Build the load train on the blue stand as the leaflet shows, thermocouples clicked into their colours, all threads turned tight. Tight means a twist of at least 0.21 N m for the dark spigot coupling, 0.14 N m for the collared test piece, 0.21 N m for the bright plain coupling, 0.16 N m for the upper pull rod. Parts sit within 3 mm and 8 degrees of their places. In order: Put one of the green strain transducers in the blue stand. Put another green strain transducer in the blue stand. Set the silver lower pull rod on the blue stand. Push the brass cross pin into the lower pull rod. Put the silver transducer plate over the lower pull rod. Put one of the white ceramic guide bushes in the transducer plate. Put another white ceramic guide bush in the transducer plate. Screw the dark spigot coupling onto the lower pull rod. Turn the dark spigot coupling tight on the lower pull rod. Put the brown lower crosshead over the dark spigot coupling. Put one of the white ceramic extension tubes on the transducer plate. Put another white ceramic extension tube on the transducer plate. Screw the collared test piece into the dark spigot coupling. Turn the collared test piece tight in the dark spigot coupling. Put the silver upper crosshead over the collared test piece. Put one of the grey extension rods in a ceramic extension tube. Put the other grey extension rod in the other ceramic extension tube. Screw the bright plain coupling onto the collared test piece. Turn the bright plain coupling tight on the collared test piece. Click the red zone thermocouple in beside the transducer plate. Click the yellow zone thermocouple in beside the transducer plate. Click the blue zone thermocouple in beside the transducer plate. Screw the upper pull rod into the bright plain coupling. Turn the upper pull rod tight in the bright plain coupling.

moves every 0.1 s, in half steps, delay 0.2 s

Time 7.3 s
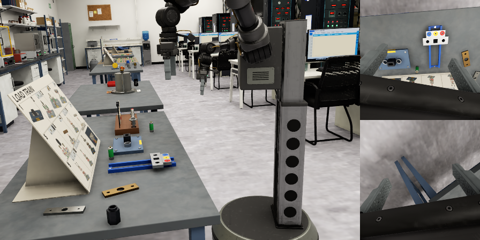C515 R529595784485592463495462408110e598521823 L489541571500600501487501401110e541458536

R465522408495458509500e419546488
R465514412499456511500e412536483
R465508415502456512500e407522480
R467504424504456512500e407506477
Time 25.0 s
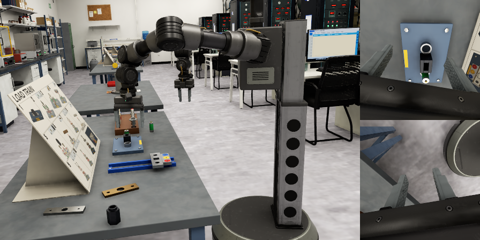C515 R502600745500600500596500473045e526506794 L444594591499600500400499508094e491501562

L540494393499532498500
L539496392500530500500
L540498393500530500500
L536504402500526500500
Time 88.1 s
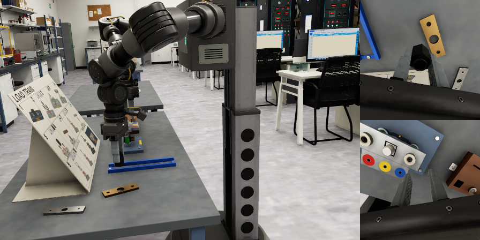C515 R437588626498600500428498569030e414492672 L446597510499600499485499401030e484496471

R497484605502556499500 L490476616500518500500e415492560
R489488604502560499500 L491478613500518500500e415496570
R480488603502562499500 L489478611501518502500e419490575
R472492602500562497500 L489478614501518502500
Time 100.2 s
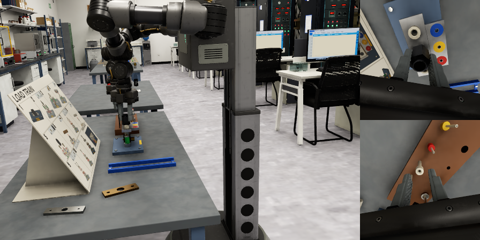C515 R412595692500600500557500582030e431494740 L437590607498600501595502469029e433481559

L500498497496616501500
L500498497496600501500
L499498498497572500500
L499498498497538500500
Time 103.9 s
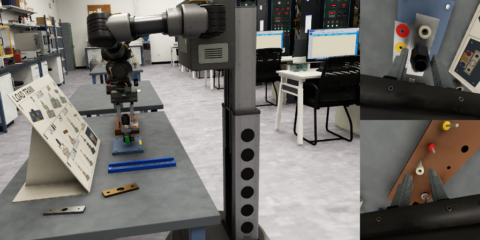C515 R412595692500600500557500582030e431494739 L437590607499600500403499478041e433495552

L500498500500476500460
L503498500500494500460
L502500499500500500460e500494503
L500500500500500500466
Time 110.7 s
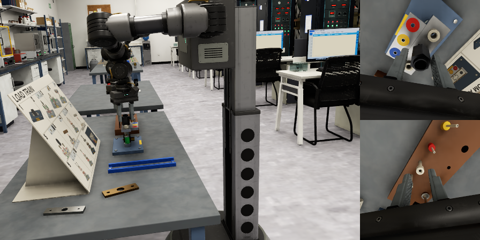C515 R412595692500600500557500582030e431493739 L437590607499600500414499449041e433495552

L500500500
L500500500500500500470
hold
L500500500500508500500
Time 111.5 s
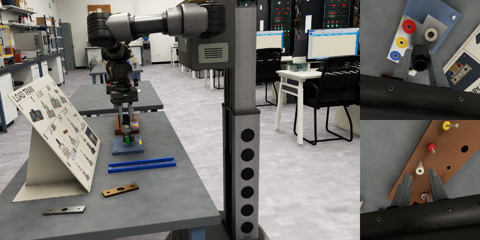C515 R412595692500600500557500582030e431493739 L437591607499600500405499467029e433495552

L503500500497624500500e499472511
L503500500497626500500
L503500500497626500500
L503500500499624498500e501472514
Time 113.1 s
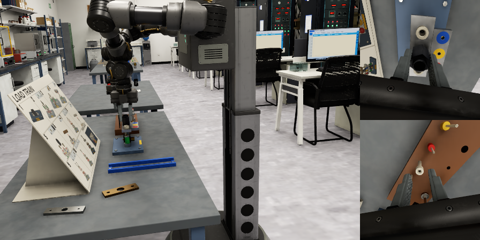C515 R412595692500600500557500582030e431494740 L437591608499600501600502490029e433482560

L500498497497624500500e500502500
L500498497496620501500
L500498497496608501500
L499498498497588500500
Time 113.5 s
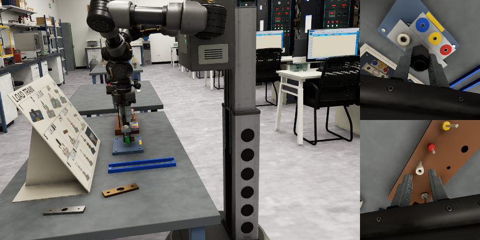C515 R412595692500600500557500582030e431494740 L437591607499600501556502417029e433482559

L499498498497554500500
L499498498498524501500
hold
hold
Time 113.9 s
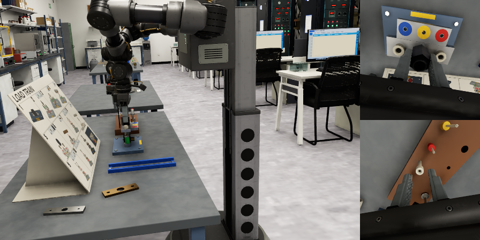C515 R412595692500600500557500582030e431494740 L437591607500600501506501400029e434479561

L500498497498500501512
hold
hold
hold
L501500502500492500500
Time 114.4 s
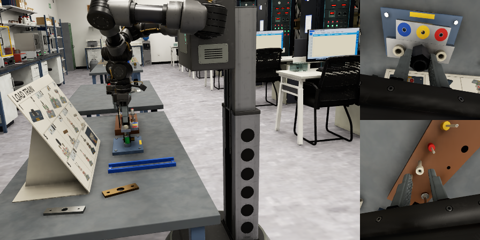C515 R412595692500600500557500582030e431494740 L437591607499600501504501400031e434479561

L501500502500450500500
L500500500503406500500
L500500500503382500500
L500500500503376500500
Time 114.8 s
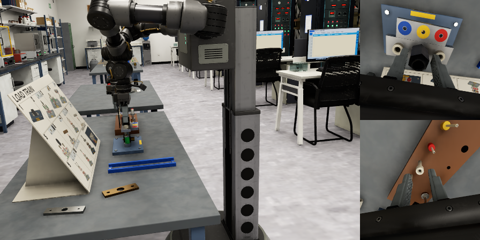C515 R412595692500600500557500582030e431494740 L437591607499600500510500400041e434480561

L500500500502376499500
L502500499502374499500e499522486
L503502500503376500500
L501500502501376502500
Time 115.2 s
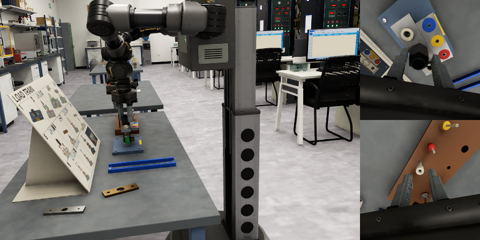C515 R412595692500600500557500582030e431494740 L437591607499600501586501450041e433486557

L500500500502376499500
L500500500502376499500
L500500500503374500500
L499500498501376502500e501520492
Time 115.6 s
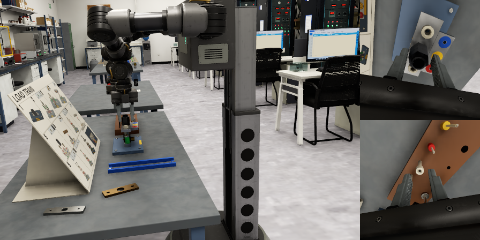C515 R412595692500600500557500582030e431494740 L437591607499600500597501525041e433491554

L502500499500376500500
L500500500502374499500e500506497
L500500500503374500500e500498503
L500500500503376500500
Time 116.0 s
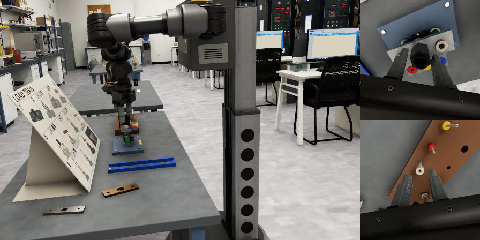C515 R412595692500600500557500582030e431494740 L437591607499600501541500591041e433496552

L503500500502378499500e500496503
L502500499502376499500
L500498500501374502500e500502500
L500500500503374500500e500496503
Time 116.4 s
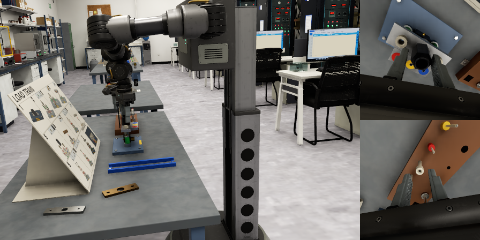C515 R412595692500600500557500582030e431494740 L437591607499600501445499583041e433496552

L500500500502378499500
L500500500502380499500e500496503
L500502500502392499500e499492506
L500498500503412500500
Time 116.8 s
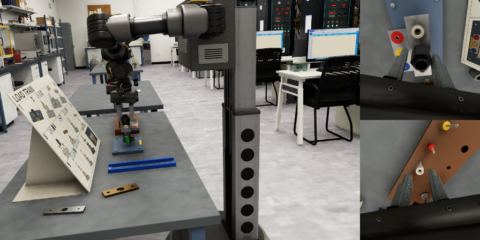C515 R412595692500600500557500582030e431494740 L437591607498600501402498520041e433496552

L502500499500446500500
L502500499500476500460
L500500500500494500460
L500500500500498500460
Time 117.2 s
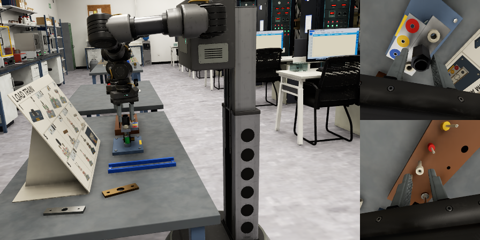C515 R412595692500600500557500582030e431494740 L437591607499600501413499451041e433496552

hold
L501500502500508500500
L500500500500548500500
Re501500502 L500500500500592500500e498478507
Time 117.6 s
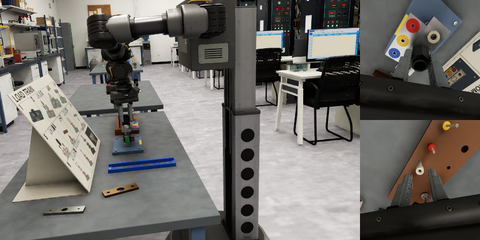C515 R412595692500600500557500582030e431494740 L437591607499600500416499446030e433496552

L501500502500614500500
L501500502497620500500
L501500502497618500500e500476516
L503500500497620500500
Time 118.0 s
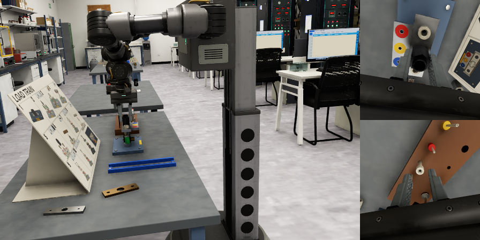C515 R412595692500600500557500582030e431494740 L437591607499600501400499497029e433493553

L503500500499620498500
L503500500499618498500e501476514
L504500499499620498500
L504500499497620500500
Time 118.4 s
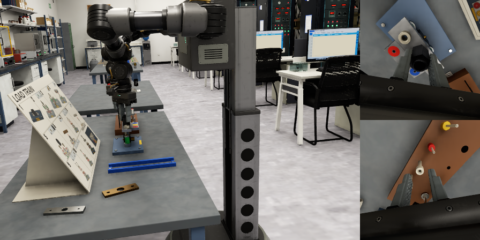C515 R412595692500600500557500582030e431494740 L436591607498600500432499573030e433488555

L504500499497620500500e502474519
L504500499497618500500e502488512
L506500498497620500500
L505500496497620500500
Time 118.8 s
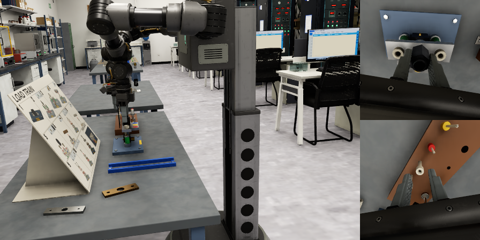C515 R412595692500600500557500582030e431494740 L436591607499600501511500599029e433483559

L505500496497620500500e500502500
L503500497497620500500
L502500496497620500500e499508496
L502500496496616498500e499504496
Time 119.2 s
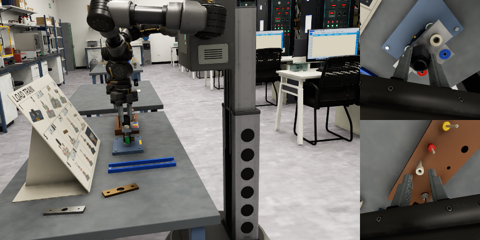C515 R412595692500600500557500582030e431494740 L437591608498600501576501565029e433481560

L502500496496594498500
L502500496497570500500
L502500496497540500500
L502500496497520500500
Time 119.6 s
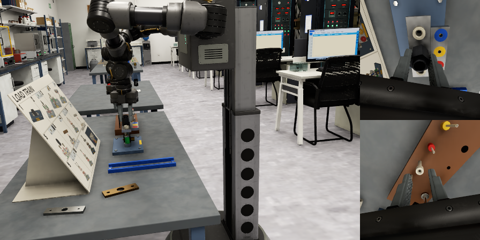C515 R412595692500600500557500582030e431494740 L437591608499600501599502488029e433482559

hold
hold
L502498496500504500512
hold
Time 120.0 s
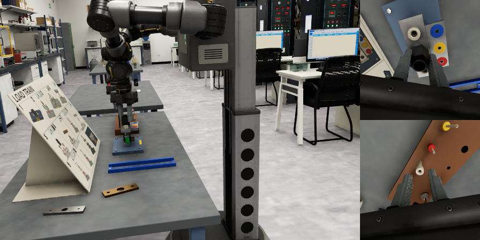C515 R412595692500600500557500582030e431494740 L437591608499600501593501465030e433481560

hold
hold
L502496499
L500478500
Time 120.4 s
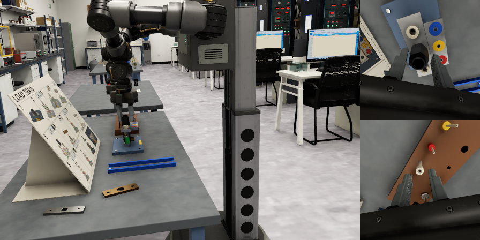C515 R412595692500600500557500582030e431494740 L437591607500600501593501463042e433481560

L499458498
L501452489500494500500
L505458471500488500518
L506474441500474500500
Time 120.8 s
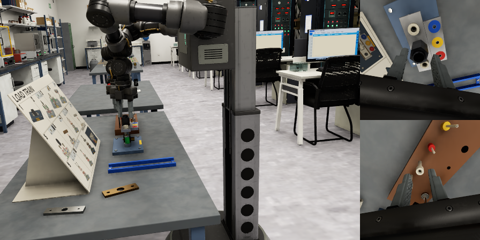C515 R412595692500600500557500582030e431494740 L437585607499600501593501463042e434477559

L508488414500460500500
L510500397500450500500
L513506392500444500500e515500401
L513510392500438500500e521504398
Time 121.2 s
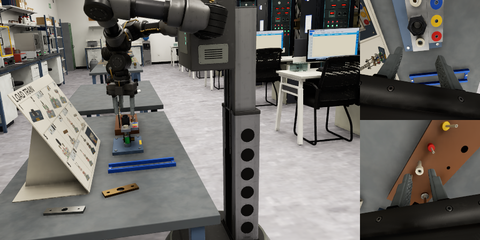C515 R412595692500600500557500582030e431494740 L438581596499600500598501480059e435472548

L513512392499432498500e528520388
L513514392499428498500e537536380
L513516392500426500500e545532384
L513520392500426500500e555540387
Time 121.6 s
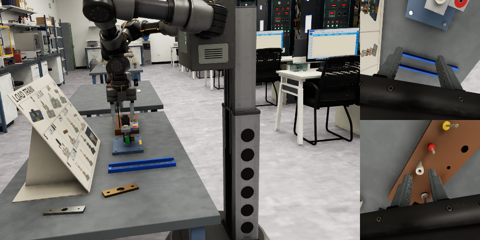C515 R412595692500600500557500582030e431494740 L440582574499600500597501524060e439474526

L513520395500426500500e563540390
L513522395500424500500
L512524393500424500500e579540403
L513528395499424498500
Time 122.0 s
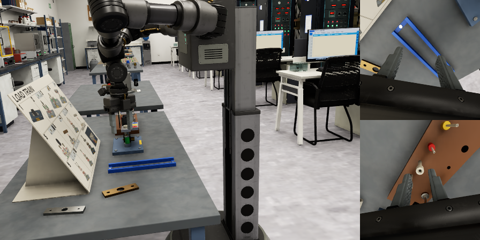C515 R412595691500600500557500582030e431494740 L442586551500600500571500570060e450482501

L511528396500426500500
L510530397500428500500
L511536396500432500500
L511542399500436500500
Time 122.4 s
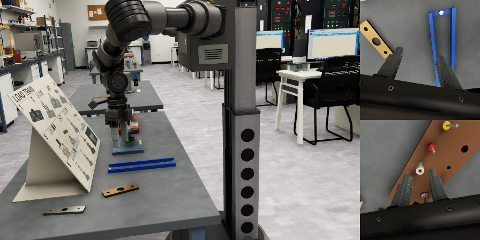C515 R412595691500600500557500582030e431494740 L445592527500600500517500598060e467489483

L510546404500440500500e565536463
L510550417498450501500e551536474
L507554433498458501500e537532483
L505550455498470501500
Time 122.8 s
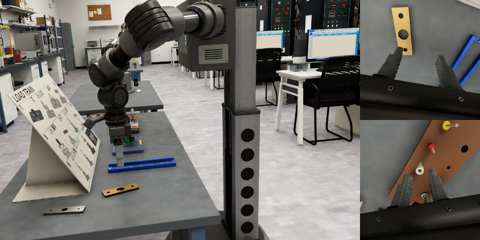C515 R412595692500600500557500582030e431494740 L447601506501600501472500596060e482495473

L501542476500478500500
L501524492
hold
L500500500
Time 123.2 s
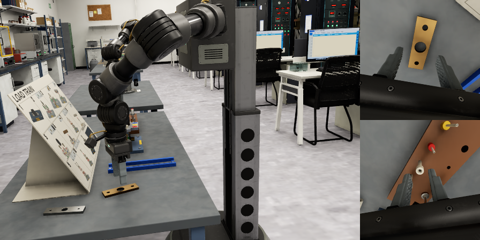C515 R412595692500600500557500582030e431494740 L448611498501600500453500588060e486501471

hold
hold
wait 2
L500500503
hold
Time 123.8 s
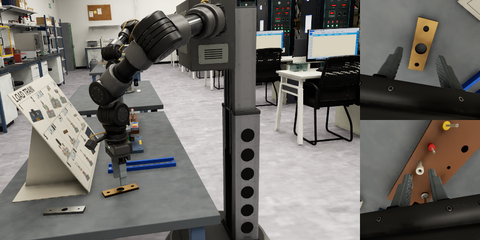C515 R412595692500600500557500582030e431494740 L448612498501600500453500588060e486502471

hold
hold
L497518500
L496536498498500501500
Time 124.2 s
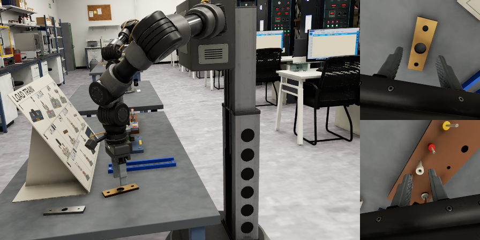C515 R412595692500600500557500582030e431494740 L448612498501600500453500588060e486502471

L499538498
L500528500
L500518500
L500510500
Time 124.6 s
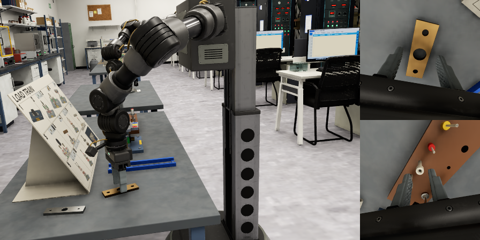C515 R412595692500600500557500582030e431494740 L447617498500600500453500588060e485506472

L500504500
hold
hold
L502500499500498500460
L502500499500498500460
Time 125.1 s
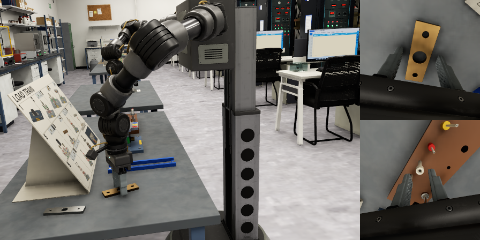C515 R412595692500600500557500582030e431494740 L447620498500600500453500588060e484507473

L500500500500500500460
L500500500500500500460
L500500500500500500464
hold
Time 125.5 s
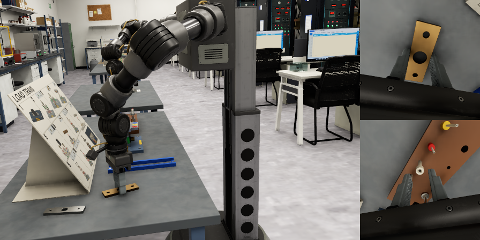C515 R412595692500600500557500582030e431494740 L447620498500600500453500588036e484507473

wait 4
R500516500 L501482502500502500500
R499530498 L501462507500506500500
R500534500 L498440527501516502500
R501528502 L497426551500528500500
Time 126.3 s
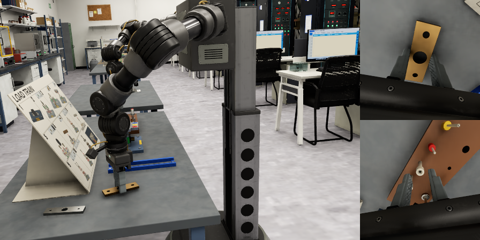C515 R412597691500600500557500582030e431494739 L447618498500600500453500588035e484507473

R501520502 L499428575500538500500
R501512502500502500470 L499436591500544500500e455464521
L499444601500548500500
R500502500 L498450607500552497500
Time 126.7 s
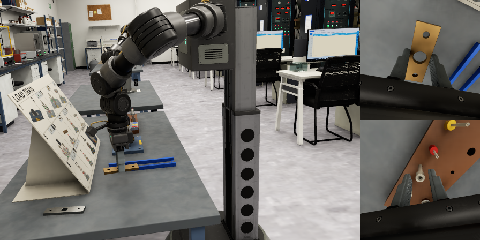C515 R412602691500600500557500582030e430498738 L447604509499600500473500596035e483500472

L498456607500556497500
L498458609500560500500
L498462609500560500500
L500466608499560498500e414478582
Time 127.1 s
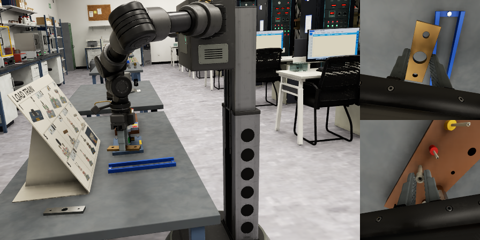C515 R412603691500600500558500582015e430499738 L447594531500600500512500599035e470495481

L498466609500560500500e417472595
L498468609500560500500
L499472611500560500500
L499474611500560500500
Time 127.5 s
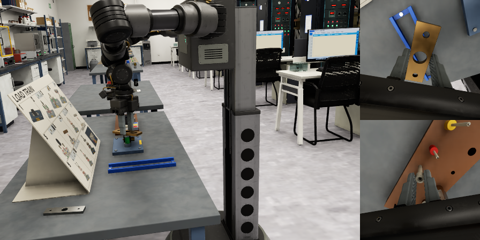C515 R412603691500600500558500582015e430499738 L447587554499600499553501585035e452490498

L499474614502558499500
L499476614502556499500
L499480614500552500500e463482617
L498484612500548500500e471482618
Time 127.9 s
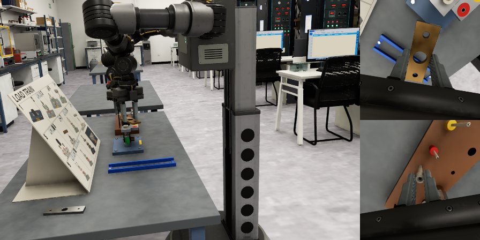C515 R412603691500600500558500582015e430499738 L447582574499600500580501559035e440487520

L497488605500542500500
L498494597500536500500
R500500500 L499502575501526502500
L500510551501518502500
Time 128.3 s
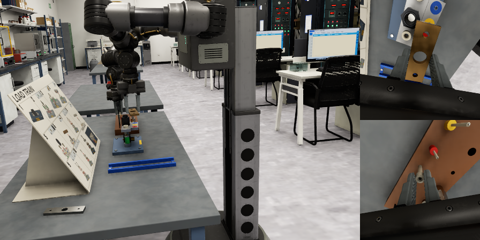C515 R412603691500600500558500582015e430499738 L447579600500600500597500525035e434484544

L500510526
hold
L500498500500500500500
hold
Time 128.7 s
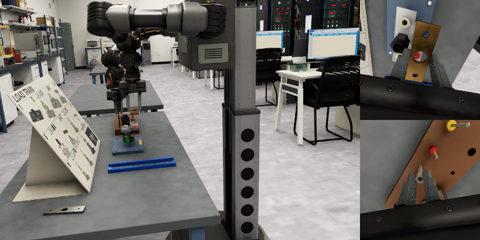C515 R412603692500600500558500582015e430499738 L447581609499600500599501514035e433486556

L500498500
hold
hold
R502500499 L500500497
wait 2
